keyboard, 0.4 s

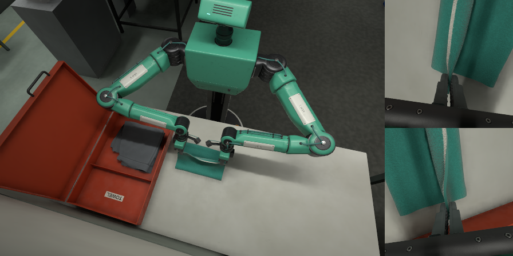R -102 1047 377, -8 95 -31, -24 -32 -91, 4. L 121 1047 314, -9 94 -32, 25 33 91, 6. Base. Camera 1944, -3 89 45, 100 4 0

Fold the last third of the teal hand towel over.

R> d10 f23 w34 k4 j1 z2 L> d10 f23 w34 k4 j1
